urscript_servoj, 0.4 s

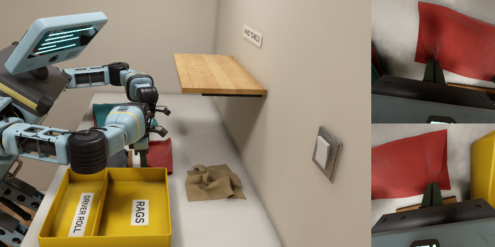R joints 128 32 -92 105 86 -87 -107, 526 -118 19, 12 1 -99, 0 -100 -1, 2. L joints 129 22 -93 93 93 -89 71, 534 67 17, 0 1 -100, 0 -100 -1, 2. Torso joints 277. Base. Camera 533 -1202 661, 12 91 -40, 99 -10 5
servoj([2.2412, 0.5627, -1.6061, 1.8334, 1.5092, -1.5105, -1.8668]) # right
rq_move(250) # right
servoj([2.2452, 0.3765, -1.6179, 1.6145, 1.6286, -1.5505, 1.2340]) # left
rq_move(249) # left
set_torso([0.277])
set_base([0.000, 0.000, 0.0000])

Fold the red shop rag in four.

servoj([2.2345, 0.5601, -1.6070, 1.8247, 1.5187, -1.5145, -1.8813]) # right
rq_move(255) # right
servoj([2.2399, 0.3749, -1.6196, 1.6124, 1.6240, -1.5478, 1.2316]) # left
rq_move(255) # left
